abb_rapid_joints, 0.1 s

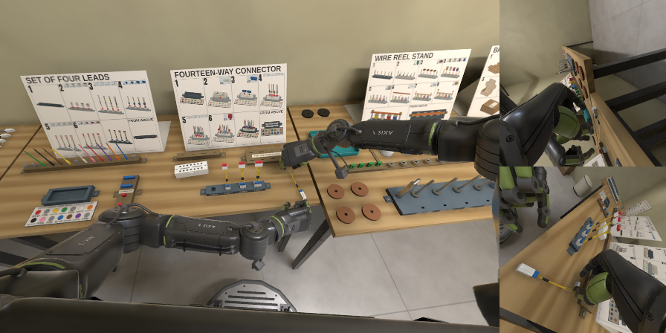R joints 90 34 -123 81 -41 30 85, 529 -115 856, 31 4 -95, -19 98 -2, 11, tips 15 28 125, 15 66 126, 7 43 74, -10 41 66, -21 39 60. L joints 40 17 -93 108 -19 -47 -2, 382 -125 846, 85 -13 -51, 15 99 0, 16, tips 15 -25 125, 15 -67 126, 7 -43 74, -10 -40 66, -22 -40 60. Torso joints 459. Base. Head 3 53. Camera 98 3 1420, 60 3 -80, 5 -100 0
T_ROB_R: MoveAbsJ [89.7,34.3,-122.8,81.2,-41.2,29.8,84.7], vmax, fine, tool0;
T_ROB_R: g_MoveTo 11.3;
T_ROB_R: Set_thumb [15.4,28.1,124.5];
T_ROB_R: Set_index [14.9,65.6,125.6];
T_ROB_R: Set_middle [6.6,43.2,74.2];
T_ROB_R: Set_ring [-10.0,40.6,66.1];
T_ROB_R: Set_little [-21.4,38.8,59.7];
T_ROB_L: MoveAbsJ [40.4,17.5,-93.3,108.3,-19.0,-47.4,-2.2], vmax, fine, tool0;
T_ROB_L: g_MoveTo 15.5;
T_ROB_L: Set_thumb [15.2,-24.6,124.7];
T_ROB_L: Set_index [15.2,-67.0,125.6];
T_ROB_L: Set_middle [6.6,-43.3,74.2];
T_ROB_L: Set_ring [-10.1,-40.0,66.5];
T_ROB_L: Set_little [-21.8,-39.6,60.0];
Set_torso [459.1];
Set_base [0.0,0.0,0.0];
Set_head [3.0,52.6];

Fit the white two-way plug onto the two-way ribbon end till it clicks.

T_ROB_R: MoveAbsJ [89.5,35.7,-124.1,86.0,-44.6,17.9,84.7], vmax, fine, tool0;
T_ROB_R: g_MoveTo 11.1;
T_ROB_R: Set_thumb [15.4,29.0,124.1];
T_ROB_R: Set_index [15.6,65.6,125.8];
T_ROB_R: Set_middle [6.5,43.3,74.4];
T_ROB_R: Set_ring [-10.1,40.7,65.4];
T_ROB_R: Set_little [-20.7,39.0,58.9];
T_ROB_L: g_MoveTo 9.8;
T_ROB_L: Set_thumb [15.2,-29.8,123.2];
T_ROB_L: Set_index [15.7,-60.9,124.1];
T_ROB_L: Set_middle [6.6,-43.4,73.2];
T_ROB_L: Set_ring [-10.1,-40.1,65.5];
T_ROB_L: Set_little [-21.2,-39.6,58.9];
Set_base [0.1,0.0,0.0];
